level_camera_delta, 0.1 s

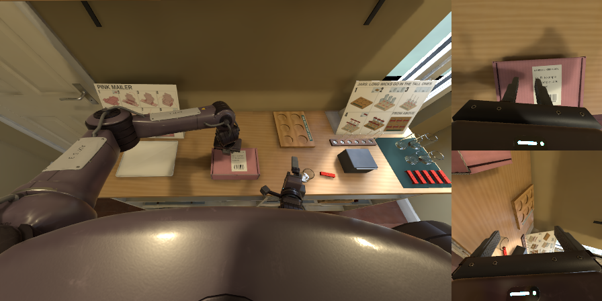R 261 571 229, 33 41 85, 1 -90 43, 110. L 10 628 357, 3 97 24, 99 1 -14, 32. Base. Head 0 60. Camera 761, 0 87 49, 100 0 0

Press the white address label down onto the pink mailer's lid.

R510499500500500500500 L543510516500500500500 B500500500 E501500
